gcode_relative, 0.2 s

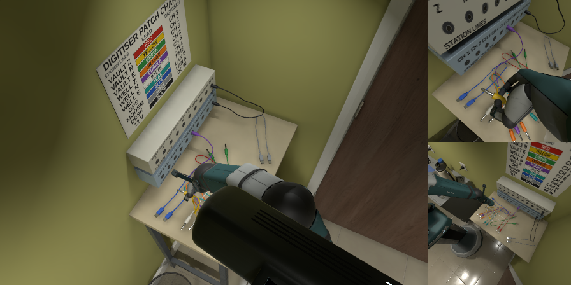R 251 527 999, -49 29 -82, 87 14 -47, 1, tips 18 35 106, 18 57 108, 7 44 63. Base. Camera -107 192 2004, 49 29 -82, 46 -89 -4

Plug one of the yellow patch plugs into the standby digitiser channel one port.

G91 G1 X17.2 Y34.2 Z-14.9 A-1.2 B3.6 C-7.8 S0.0
